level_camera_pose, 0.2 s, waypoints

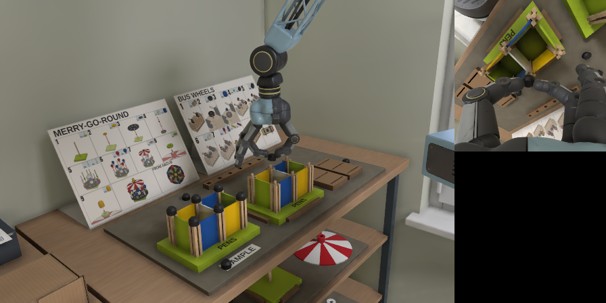R 102 473 1184, 0 100 0, -100 0 -2, 16, tips 0 -23 160, 30 96 176, 0 16 160, -30 94 176. Camera 627, -2 36 93, 100 5 0
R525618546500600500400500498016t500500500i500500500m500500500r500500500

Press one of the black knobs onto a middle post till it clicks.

R525619546500600500400500498001t500525482i500499501m500468478
